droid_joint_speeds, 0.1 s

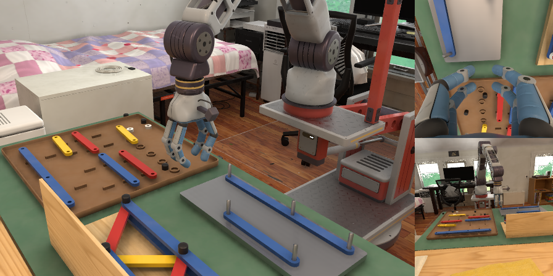R joints -13 35 94 0 51 14, 895 137 87, 0 0 -100, 100 -3 0, 29, tips 18 -23 147, 18 23 147, -18 23 146, -18 -23 146. Torso joints 291. Base. Camera 1381 802 508, -57 -71 -42, -78 62 1

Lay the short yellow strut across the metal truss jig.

[0.39, 0.12, -0.22, 0.03, 0.12, -0.37, 0.77, 0.000, 0.000, 0.000, 0.000, 0.000, 0.000, 0.000, 0.000, 0.000, 0.000, 0.000, 0.000, 0.000, 0.000, 0.000, 0.00]
